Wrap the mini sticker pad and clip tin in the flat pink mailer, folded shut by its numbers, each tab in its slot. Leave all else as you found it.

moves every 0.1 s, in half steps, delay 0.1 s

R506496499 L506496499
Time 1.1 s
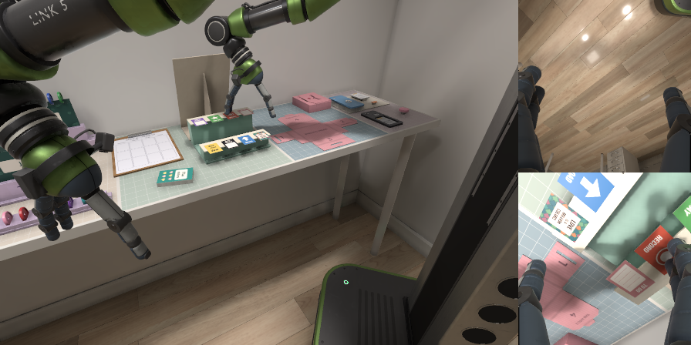C534 R492578450500600500405500531126t500425646i512574647m488574646e555491436 L444573314500600500595500469126t500575645i512426647m488426647e507481319

R508500493501500508500 L512496494499508504500
R513504480504500521500 L524492485499520512500
R521506468507502530500 L538488476497532518500
R536500455508504533500 L550484470494538521500
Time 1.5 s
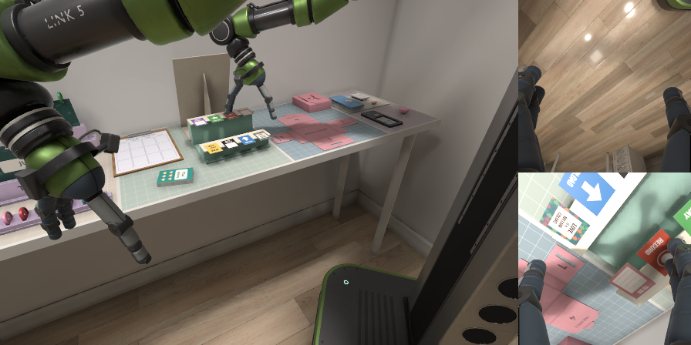C534 R493578448494600502405494531126t500425646i512574647m488574646e559494435 L445572312497600500593503463126t500575645i512426647m488426647e511485319

R558490439507506530500 L557480467493542520500
R579482424510510527500 L561478468492542514500
R594478413511514523500 L564476468493542510500
R604476408511516518500 L568478468491542506500
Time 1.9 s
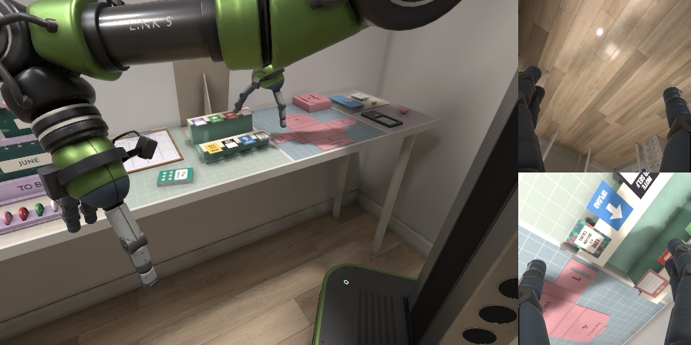C534 R502576437477597508409475534126t500425646i512574647m488574646e580503428 L455569307486599499581511442126t500575645i512426647m488426647e532498319

R613476405513518512500 L574478468490542503500
R623474402514520505500 L581476468491540498500
R627476403516520502500 L587476470493540492500
R628478405517518498500 L593476472495540486500
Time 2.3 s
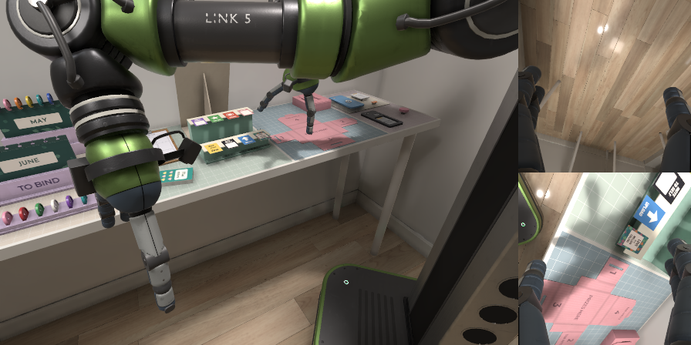C534 R521572421472594519415466541126t500425646i512574647m488574646e605506424 L467565301485599498564508423126t500575645i512426647m488426647e549503318

R628480408516516495500 L597478473496540482500
R627482410516514492500 L599478474499540482500
R626484411517512490500 L601478475500542480500
R606488427514510491500 L587480480500536483500
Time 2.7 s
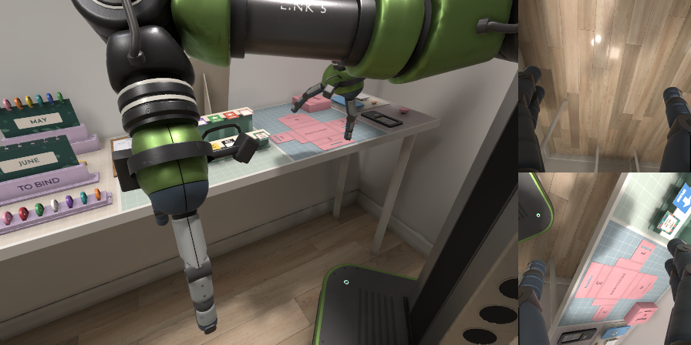C534 R543569405476592531419463545126t500425646i512574647m488574646e619505430 L483562297494600499544502410126t500575645i512426647m488426647e563506318

R569492457509506494500 L557488487
R533496479 L526494495
hold
R501500498
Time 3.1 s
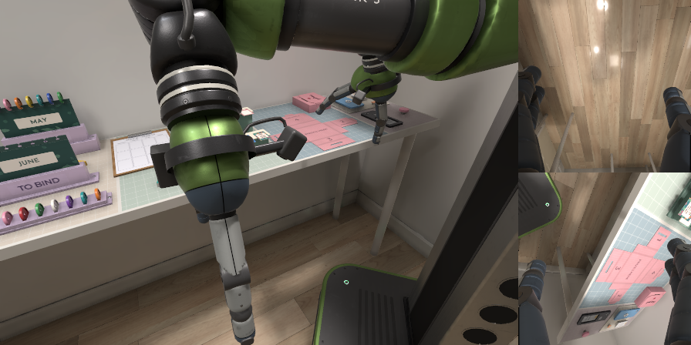C534 R554567398480591537419463546126t500425646i512574647m488574646e620504436 L493560294500600500532500405126t500575645i512426647m488426647e573506319

hold
hold
R502508501e498508499 L503508500e500508500
R503524500e498524499 L503522500e500524500
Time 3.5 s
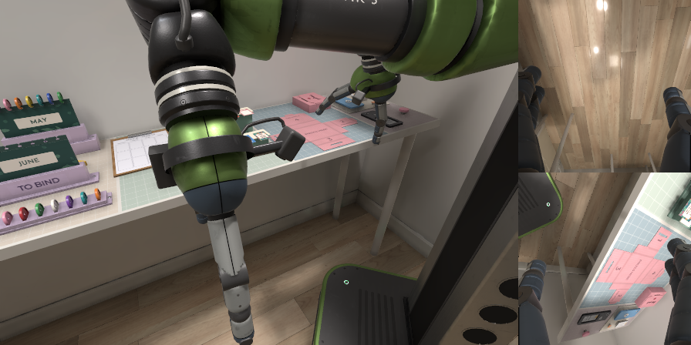C534 R554567398480591537419464546126t500425646i512574647m488574646e620504436 L492560294500600500532500405126t500575645i512426647m488426647e573506319

R503542500e498540499 L503542500e500540500
R503558500e498550499 L502556501e500550500
R500562500e498554499 L502560501e500552500
R500560500e498554499 L502558501e500554500
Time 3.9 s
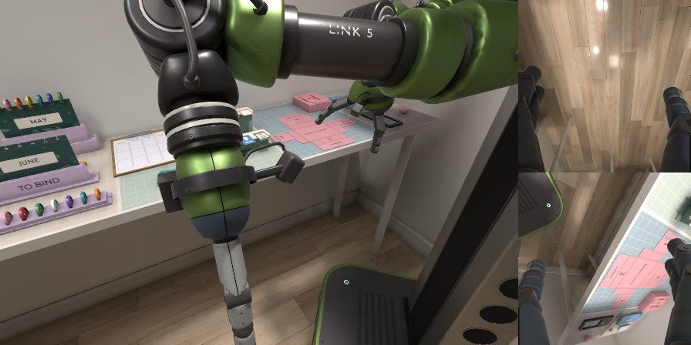C534 R554575398480591537419464546126t500425646i512574647m488574646e620509436 L492567294500600500532500405126t500575645i512426647m488426647e573511319

R502554501e500554500 L503554500e500554500
R503548500e500554500 L503548500e500554500
R503534500e502550501 L503536500e500550500
hold
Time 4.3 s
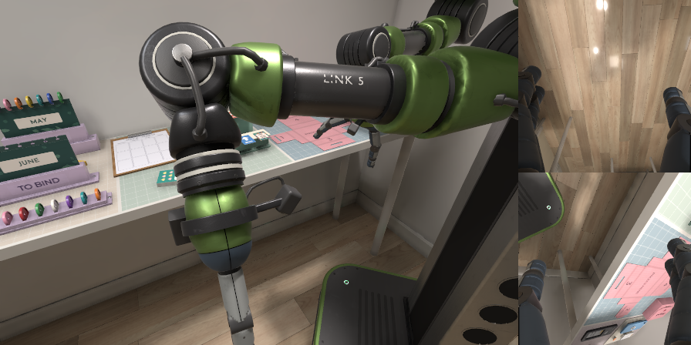C534 R554584398480591537419464546126t500425646i512574647m488574646e620518436 L492577294500600500532500405126t500575645i512426647m488426647e573520319

R502506501
hold
hold
hold
hold
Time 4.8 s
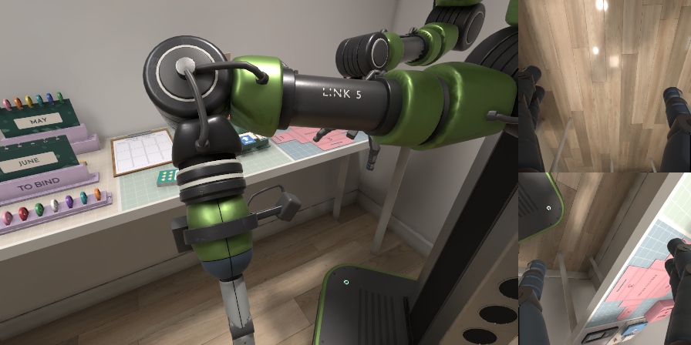C534 R554586398480591537419464546126t500425646i512574647m488574646e620522436 L493578294500600500532500405126t500575645i512426647m488426647e573524319

B502503496
B507509486
B513518474
B519526464
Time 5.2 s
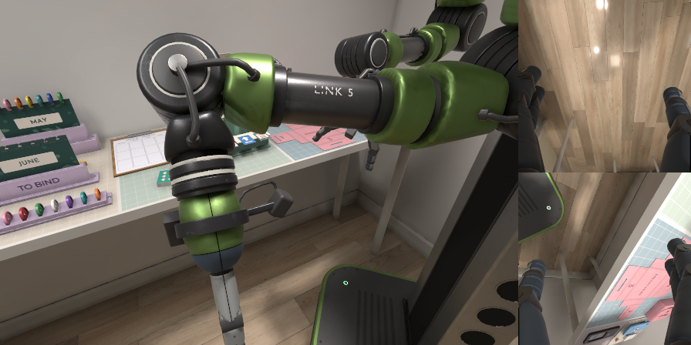C534 R553586398481591537420463548126t500425646i512574647m488574646e620522434 L489578296499600499530500405126t500575645i512426647m488426647e570524319

B525532454
L494504495 B530538445
B535543437
B538546431
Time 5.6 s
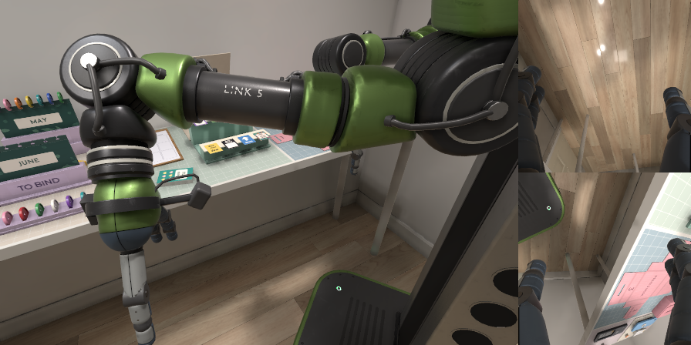C534 R542586395487591540428463559126t500425646i512574647m488574646e615522423 L464578304500600500515500401126t500575645i512426647m488426647e550524315

B541549426
B542551424
B543551422
B542551423
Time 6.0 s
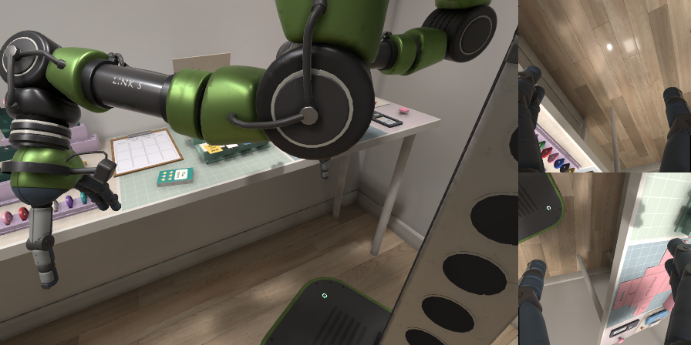C534 R526586394496591542443463574126t500425646i512574647m488574646e603522405 L429578323500600500493500400126t500575645i512426647m488426647e517524314

B541550425
B539547430
B535543435
B531538442
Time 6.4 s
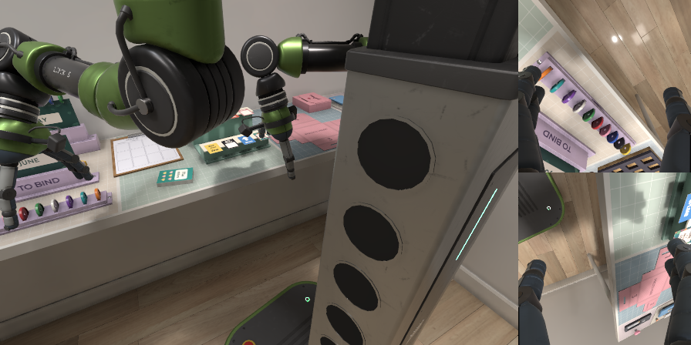C534 R510586398506591542461464585126t500425646i512574647m488574646e588522391 L399578350500600500471500404126t500575645i512426647m488426647e483524322

B526533451
B521527461
B515520471
B509512482
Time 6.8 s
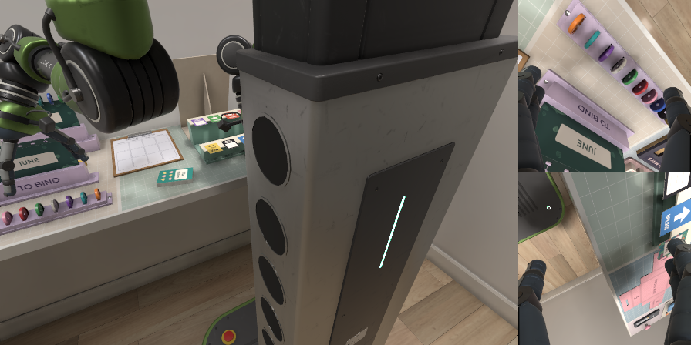C534 R501586402512591540473464589126t500425646i512574647m488574646e576522383 L385578370500600500458500409126t500575645i512426647m488426647e462524331

hold
hold
hold
hold
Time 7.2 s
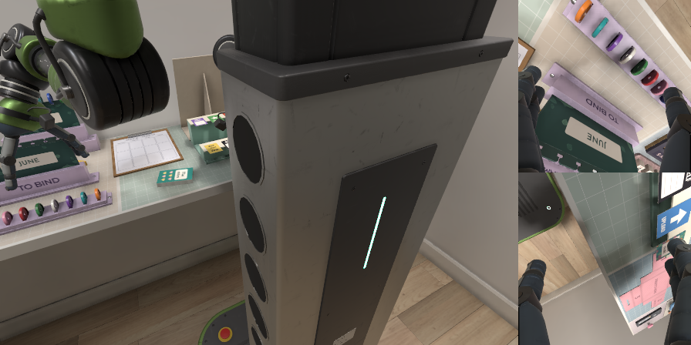C534 R500586402512591540475464590126t500425646i512574647m488574646e574522382 L384578373500600500456500410126t500575645i512426647m488426647e458524333

hold
R490500500t500501500i500499500m500499500 L495496506500502500500t500499500i500501500m500501500
R455500497490502503500t500505500i500495500m500495500 L491470536500516500500t500495500i500505500m500505500
R416500492482504507500m500495500 L487440568500532500500
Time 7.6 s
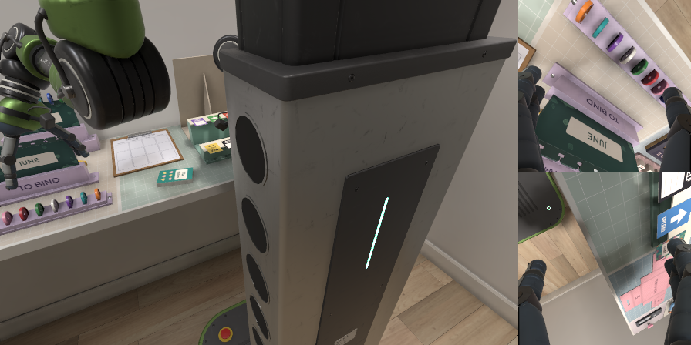C534 R499586402512591540475464590126t500426646i512573647m488574647e574522382 L383578373500600500455500411126t500575646i512427647m488427647e458524333

R391498489477504508500t500505500i500496500m500495500 L480424587500550500500t500495500i500505500m500505500
R387498491477504508500t500504500i500496500m500495500 L472424589500564500500t500495500i500504500m500504500
R390498491477504508500t500504500i500496500m500495500 L466434582501574498500t500495500i500505500m500505500
R392498492477504508500t500504500i500496500m500496500 L464448575501578498500t500496500i500504500m500504500
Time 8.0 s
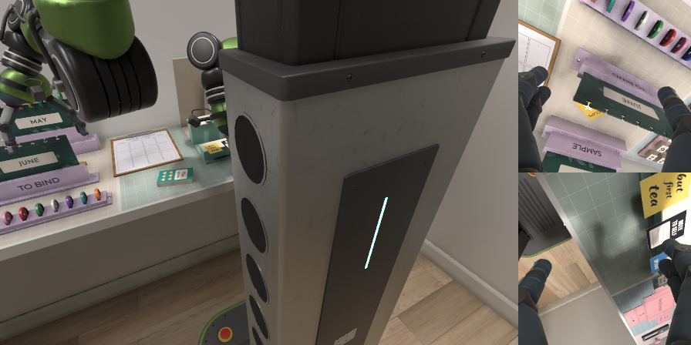C534 R482586401509596528479474594117t500432646i512567647m488566647e559524384 L379566387500600500431499428117t500568646i512433647m488433647e452524339

R393498490477504508500t500504500i500496500m500496500 L462476571500578500500t500496500i500504500m500504500
R393498490478502509500t500504500i500496500m500496500 L458504573502576501500t500496500i500504500m500504500
R394498491478502509500t500504500i500496500m500496500 L451544573502574501500t500492501i500506501m500506501
R394498491478502509500t500507500i500493500m500492500 L441578573502572501500t500498500i500502500m500502500
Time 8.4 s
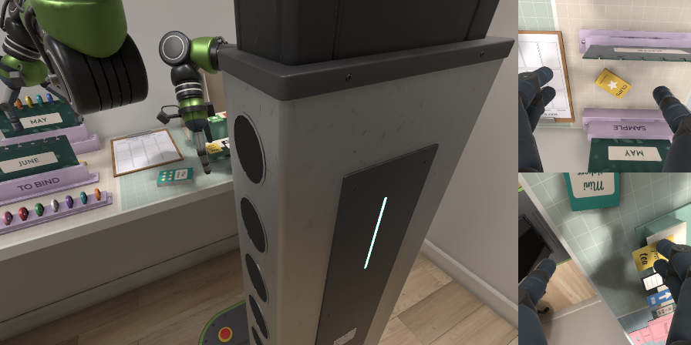C534 R463586399506599515481486597107t500437646i512562647m488561647e542524388 L372563400500600499406500466107t500562646i512439647m488439647e447524344

R394500491477502508500t500511500i500489500m500489500 L432616572502570501500t500492501i500506501m500506501
R400500490478502509500t500511500i500489500m500489500 L431636566502564501500t500502499i500498499m500498499
R430498493485502506500t500502500i500499500m500498500 L451606543503544500500i500499499m500499499
R465498497t500514500i500490500m500489500 L474558521
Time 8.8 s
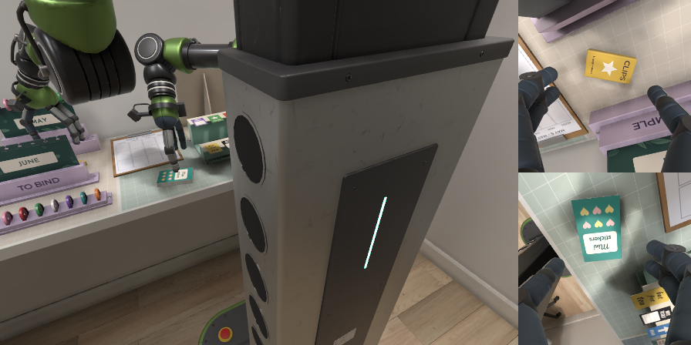C534 R445586397502600502483498599086t500448646i512551647m488551647e526520392 L361582412501600499400501505099t500558646i512442647m488442647e441522350

R491498498498500503500t500501500i500499500m500498500
Rt500515499i500488500m500488500
Rt500497499i500500499m500502499 L505498496502500501500
hold
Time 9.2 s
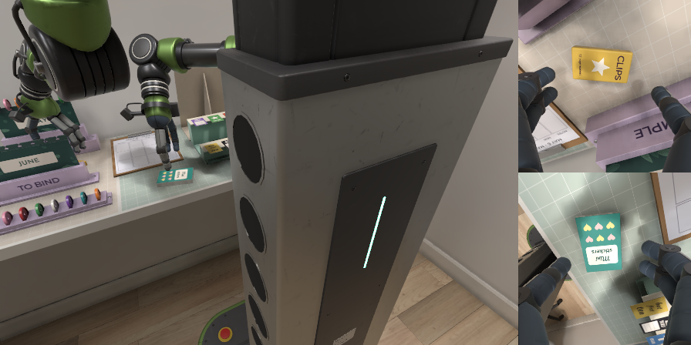C534 R442586397500600500483500599071t500456646i512545647m488544647e522518393 L359586414501600500401501511104t500561645i512440646m488440646e438521352

Rm500505500
hold
R501500498i500501500 L503500500
R506526495 L505526494
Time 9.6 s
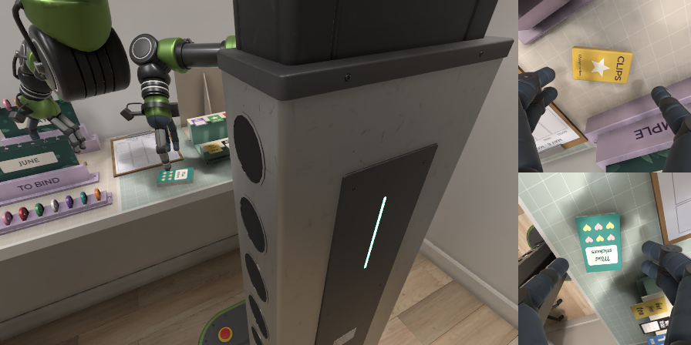C534 R442586397500600500483500599079t500451645i512547646m488548647e522518393 L358586414501600500401501511104t500561645i512440646m488440646e438521352

R508560489500498500500t500503500i500497500m500498500 L508558486t500497500i500503500m500503500
R509576492t500506500i500495500m500495500 L506574485499498502500t500495500i500506500m500506500
R505570494i500495500 L506568489t500494500
R502546497t500501500i500499500m500499500 L502544497t500496501
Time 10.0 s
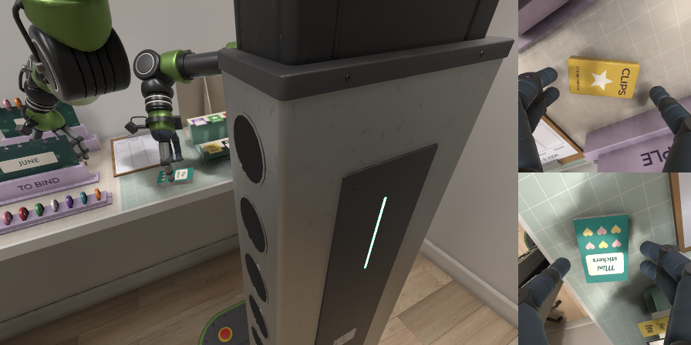C534 R443595396501600500482500598073t500455645i512545646m488546647e521518393 L359596412500600500401500511097t500558645i512444646m488444646e438521352

Rt500504500i500496500m500497500 Lt500498500
R503506500t500501500i500499500m500498500 L503504500
Rt500503500i500498500 Lt500498500i500503500m500503500
Ri500498500 Lt500495500i500506500m500506500
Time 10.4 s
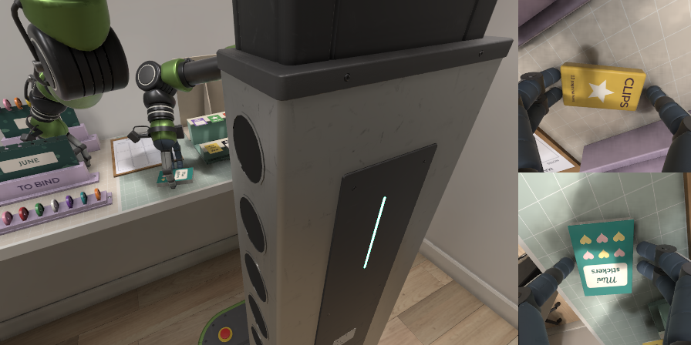C534 R443600396500600500482500598068t500458645i512542646m488543647e519517393 L359600412500600500401500510092t500555645i512446646m488446646e437521353

Rt500505500i500495500m500495500
Rt500505500 Lt500495500i500506500m500506500
Rt500505500i500495500m500495500 Lt500495500
Rt500504500i500495500m500495500 Lt500497500
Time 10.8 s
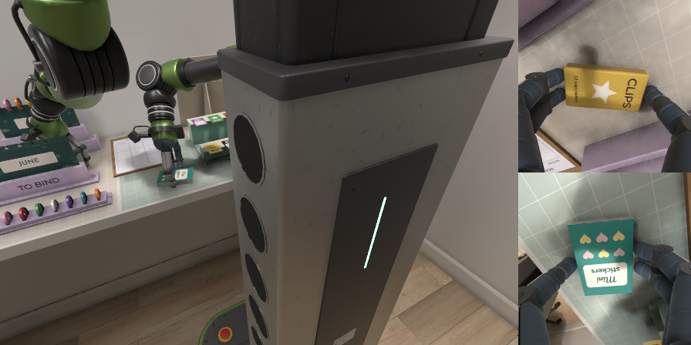C534 R443600396500600500482500598060t500462645i512538646m488539647e519517394 L359600412500600500401500510082t500551646i512451646m488451646e437521353

Rt500500501i500500501m500495500 Lt500492500i500506500m500506500
Rt500504500i500497500m500497500 Lt500488500i500509500m500509500
Rt500509498i500494499m500495499
Rt500513498i500491499m500493499 Lt500488499i500511500m500511500
Ri500492499
Rt500512498i500490499m500491499
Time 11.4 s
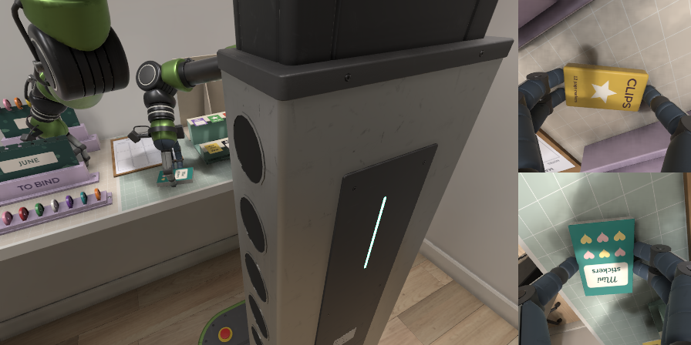C534 R443600396500600500482500598056t500464645i512537647m488537647e519517394 L359600412500600500401500510079t500548645i512452646m488452646e437521353

Rt500511498 Lt500488500
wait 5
R504498498 L504496498
R506498499
hold
L503496500
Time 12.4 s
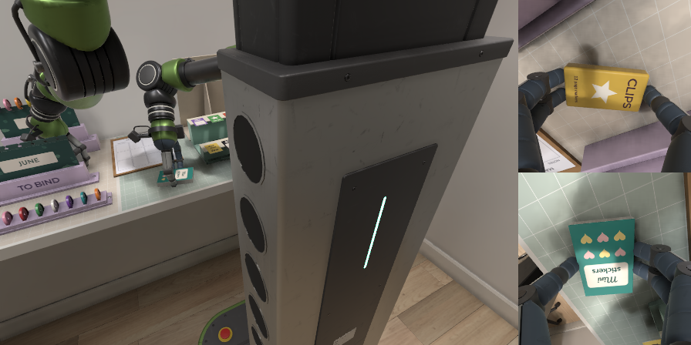C534 R443600396500600500482500598055t500465645i512537647m488537647e520518393 L359600412500600500401500510079t500549645i512453646m488453646e438521352

hold
hold
R501476498 L503476500
R504454498 L510456500502502501500
R507434500 L539440504502512501500
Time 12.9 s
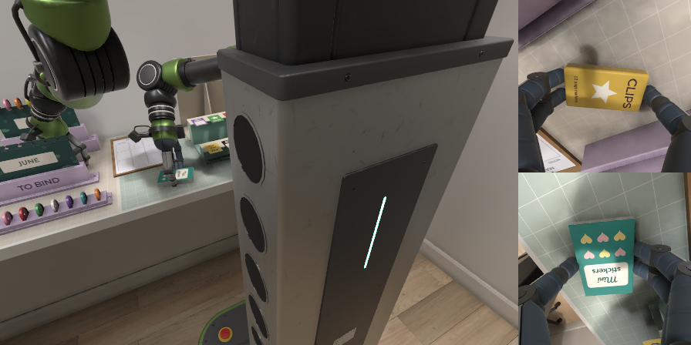C534 R443599396500600500482500598055t500465645i512537647m488537647e520518393 L359599412500600500401500510079t500549645i512453646m488453646e438521352

R515426504500502500500 L577438507500522500500
R524434508500504500500 L604440510500530500500
R535450513500510500500 L616446511500536500500
R549470521500520500500 L620452512500542500500
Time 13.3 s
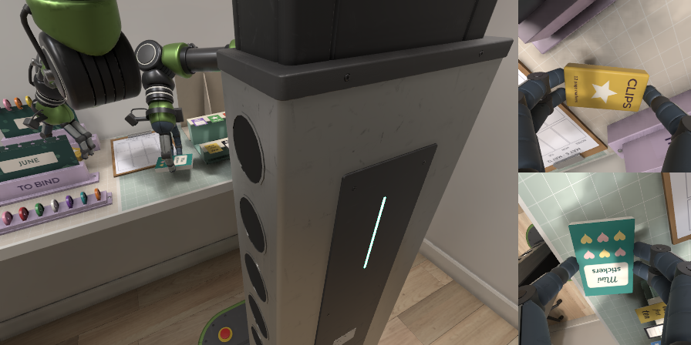C534 R445588396500600500483500599055t500465645i512537647m488537647e525519393 L369589413500600500402500520079t500549645i512453646m488453646e445523346

R563482527500532500500 L622458513498546499500
R576488532500544500500 L623460512498550499500
R585492536500552500500 L623462512501554498500
R593494539500558500500 L626464511501556498500
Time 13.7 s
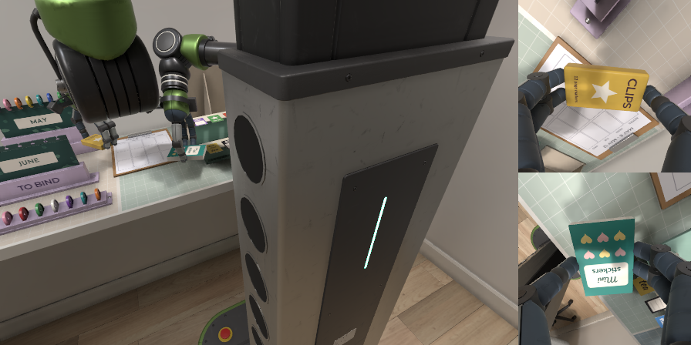C534 R454584401500600500499500600055t500465645i512537647m488537647e536522391 L389582415499600499411500545079t500549645i512453646m488453646e455524336

R596494542500562500500 L626466511501556498500
R599492541500564500500 L626468511501552498500
R596490542500562500500 L625468513501550498500
R593488539501560498500 L625470513500546497500
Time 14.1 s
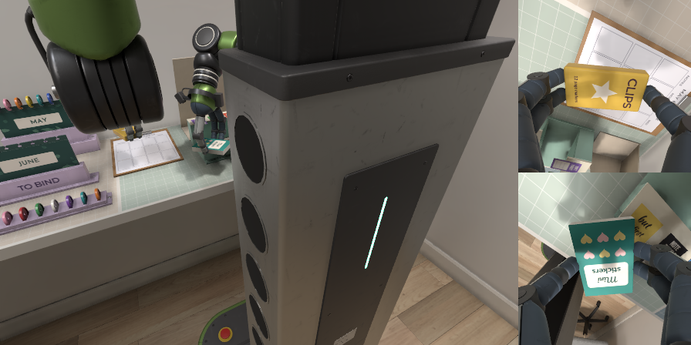C534 R470583408500600499534501594055t500465645i512537647m488537647e553524386 L411576417499600500430499571079t500549645i512453646m488453646e460524327

R590486537501556498500 L625470513498542499500
R585480536501552498500 L624470515498538499500
R578478533503546500500 L618472513501534498500
R553482522503530500500 L583480509501524498500
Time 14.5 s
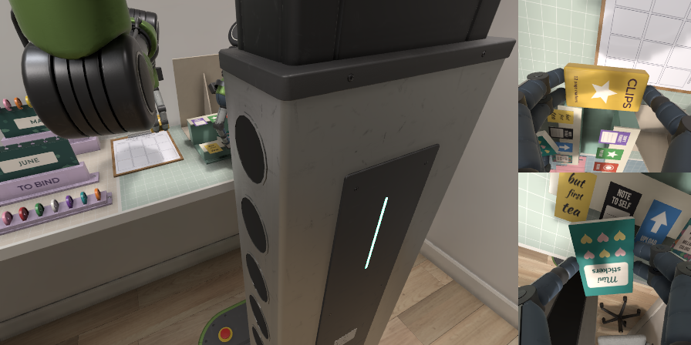C534 R485580414500600499564501577055t500465645i512537647m488537647e565523377 L432571420499600500450500587079t500549645i512453646m488453646e459523321

L545490503
R509496502500504500500 L516496502
hold
hold
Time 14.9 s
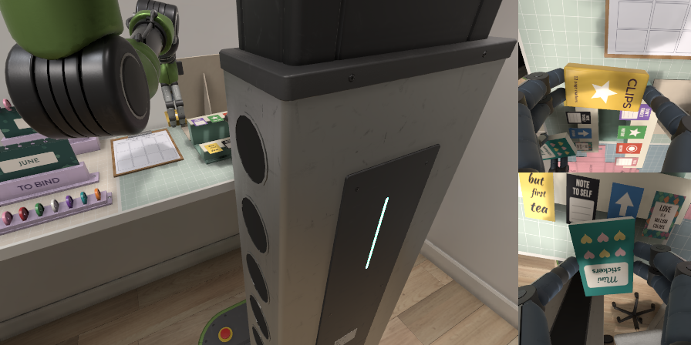C534 R492578417500600500573500568055t500465645i512537647m488537647e569522372 L442568421499600500460500591079t500549645i512453646m488453646e457523320

hold
R501498498
hold
L500500497
hold
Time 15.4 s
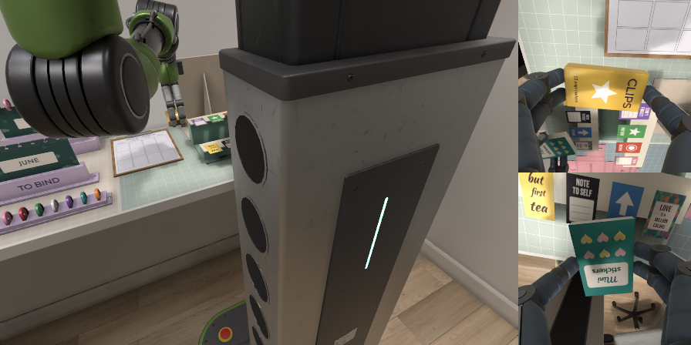C534 R492578417500600500573500568055t500465645i512537647m488537647e569522372 L442568421500600500459500591079t500549645i512453646m488453646e457523320

hold
B500497500
B500490501
B500481501
B500471502
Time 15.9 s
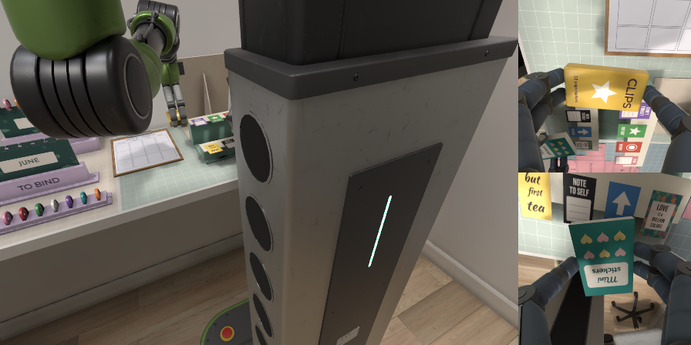C534 R493578418500600500573500568055t500465645i512537647m488537647e570522373 L444569422500600500459500591079t500549645i512453646m488453646e459523320

B501461502
B501452503
B501446503
B501441504
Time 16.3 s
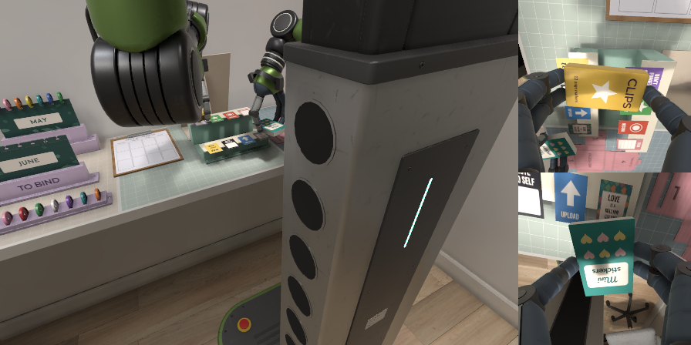C534 R510578427500600500573500569055t500465645i512537647m488537647e584522380 L460568430500600500459500591079t500549645i512453646m488453646e473523328

B501438504
B501436504
B501435504
B501436504
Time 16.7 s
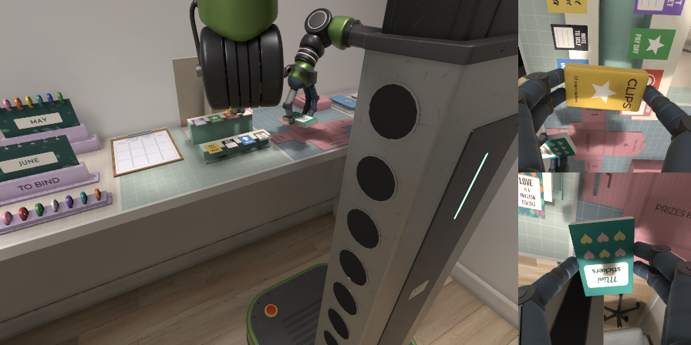C534 R533578440500600500572500570055t500465645i512537647m488537647e608522394 L483568443500600500457500591079t500549645i512453646m488453646e497523340

B501438504
B501443503
B501449503
B500456503
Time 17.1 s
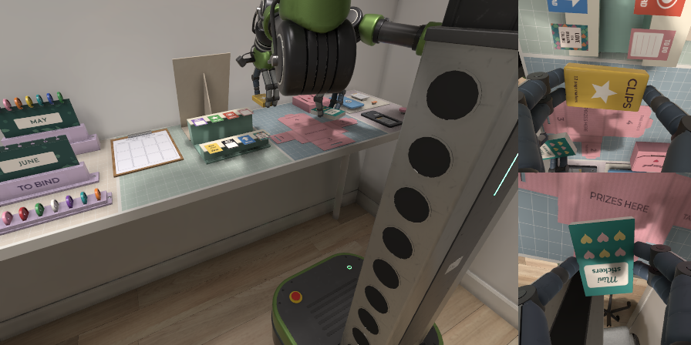C534 R556578453500600499571501570055t500465645i512537647m488537647e631522408 L506568455499600500457500590079t500549645i512453646m488453646e521523352

B500464502
B500474501
B501484501
L495500496
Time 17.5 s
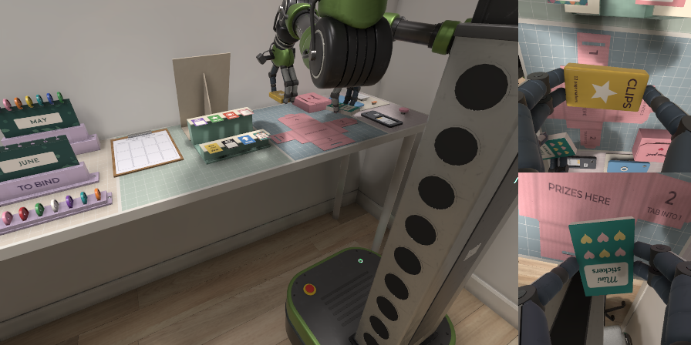C534 R568578460500600499571501571055t500465645i512537647m488537647e645522416 L518568461499600500456500590079t500549645i512453646m488453646e535523360

hold
hold
hold
hold
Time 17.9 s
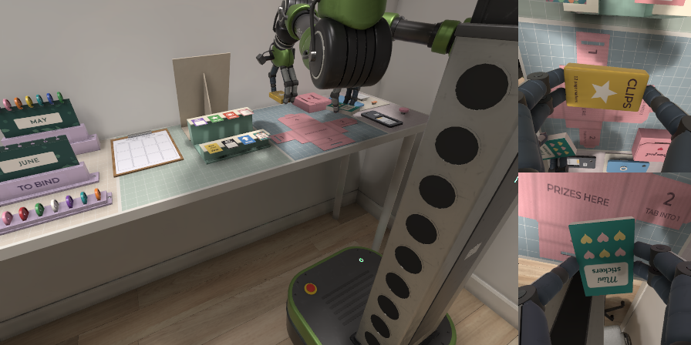C534 R567578460500600500571500571055t500465645i512537647m488537647e646522417 L517569461500600500456500590079t500549645i512453646m488453646e536523361

hold
hold
hold
hold
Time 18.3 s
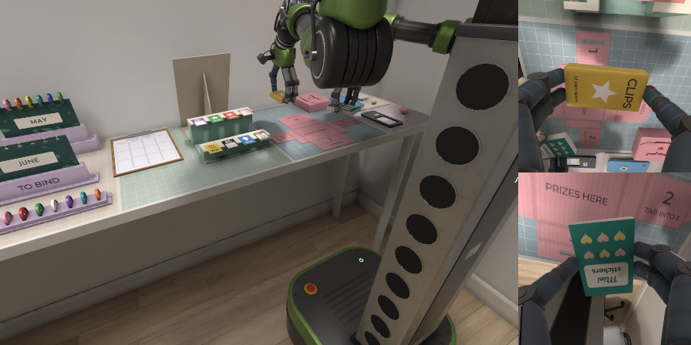C534 R568578460500600499571501571055t500465645i512537647m488537647e646522417 L518568462500600500456500590079t500549645i512453646m488453646e536523361

hold
R472518511500518500500
R443536527500536500500
R421550539500550500500
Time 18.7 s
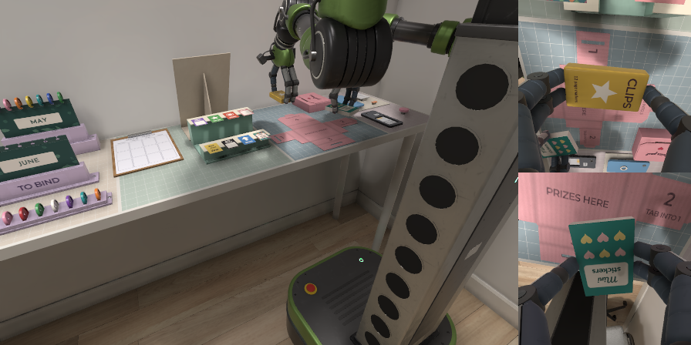C534 R565580461500600499574500567055t500465645i512537647m488537647e646522418 L518568462500600500456500590079t500549645i512453646m488453646e536523361

R419550539502550501500
R443536527502536501500
R468516513502520501500
R490504503
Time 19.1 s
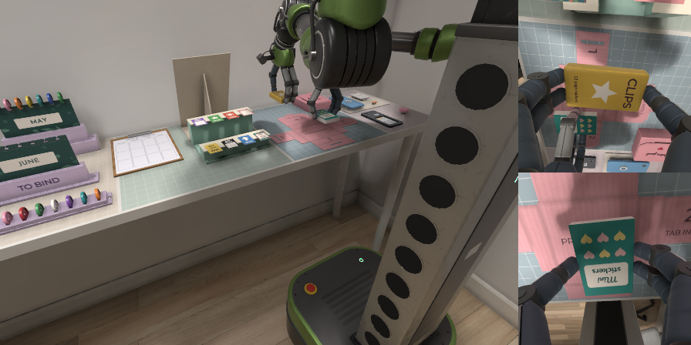C534 R553588467500600499589500546055t500465645i512537647m488537647e639524424 L517569462500600500456500590079t500549645i512453646m488453646e536523361

hold
hold
hold
R503528500
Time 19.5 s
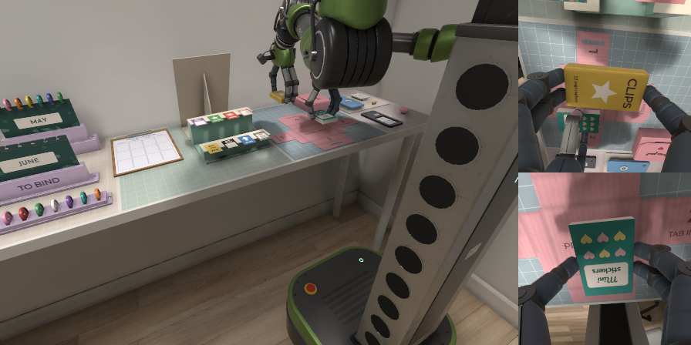C534 R553588467500600500590500544055t500465645i512537647m488537647e638524425 L518568462500600500456500590079t500549645i512453646m488453646e536523361

R504554501
R504566501
R503556500t500508499i500493499m500493499
R501534498t500503500i500497500m500497500
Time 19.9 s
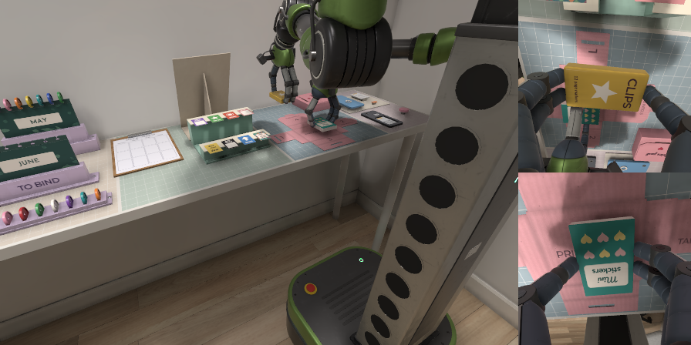C534 R553596467500600500590500545055t500465645i512537647m488537647e637524425 L517568462500600500456500590079t500549645i512453646m488453646e536523361

R501516498t500499500i500501500m500501500
Rt500498500i500502500m500502500
Rt500497500i500504500m500504500
Rt500496500i500504500m500505500
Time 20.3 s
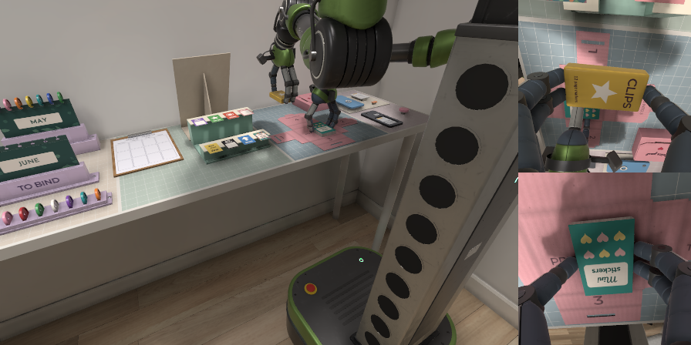C534 R553599467500600500590500545059t500462645i512538647m488538647e637524426 L517568462500600500456500590079t500549645i512453646m488453646e536523361

Rt500492500i500506500m500506500
hold
hold
hold
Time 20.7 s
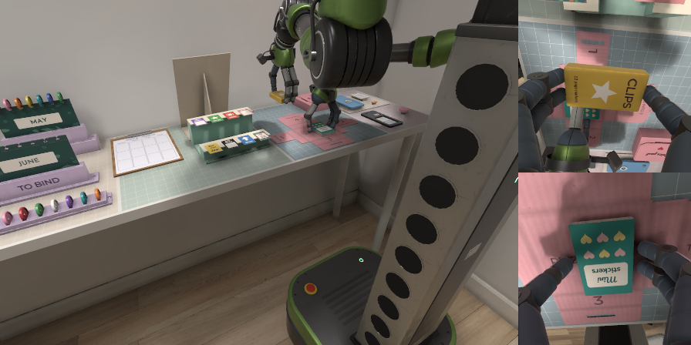C534 R553599467500600500590500545072t500455645i512544647m488544647e637524426 L517568462500600500456500590079t500549645i512453646m488453646e536523361

R501498498
hold
R501496498t500499500i500501500m500501500
R501492498
R501484498t500496500i500504500m500504500
R501462498
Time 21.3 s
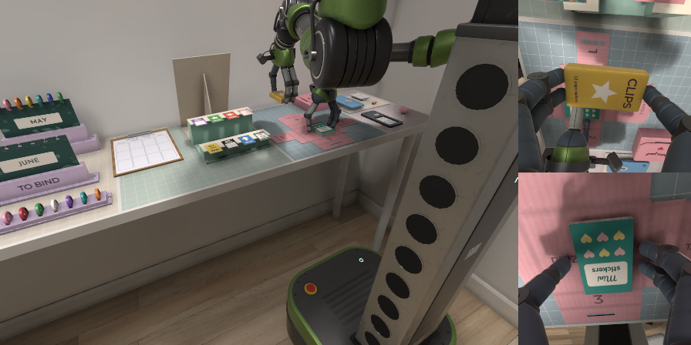C534 R553599467500600500590500545074t500454645i512545647m488545647e637524426 L517568462500600500456500590079t500549645i512453646m488453646e536523361

R501442498
R501448498
hold
hold
